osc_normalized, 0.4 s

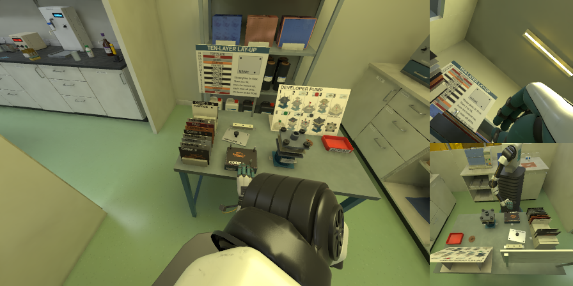R 208 -492 79, 52 -85 -10, 15 -2 99, 2, tips 15 39 123, 20 57 125, 4 56 124, -12 55 121, -27 55 109. Base. Head -52 46. Camera 40 -69 706, 43 -54 -72, -78 -62 0

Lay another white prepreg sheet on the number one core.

[0.259, -0.017, 0.236, 0.180, 0.051, -0.122, 0.86, 0.001, -0.021, 0.003, 0.001, 0.007, 0.001, 0.000, 0.013, 0.007, 0.000, 0.020, -0.001, 0.000, 0.039, 0.000, 0.000, 0.000, 0.000, 0.000, 0.000]
